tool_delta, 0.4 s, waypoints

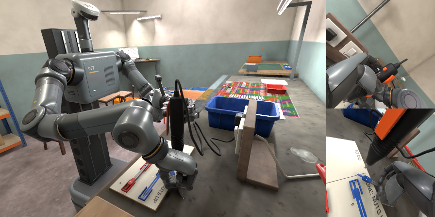R 28 362 339, -2 100 0, 99 2 12, 0, tips 17 34 108, 24 53 109, 6 45 63, -13 39 58. L 26 181 418, -31 -3 -95, -95 2 31, 40, tips 16 -21 124, 26 -78 125, 6 -77 125, -13 -39 58. Base. Camera 370, -2 37 93, 100 5 0

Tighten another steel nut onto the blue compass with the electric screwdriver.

R500500499500500500501t501508496i499493495m500500500r500501500 L501501500500500500485t503481496i499509499m500509498r500500500
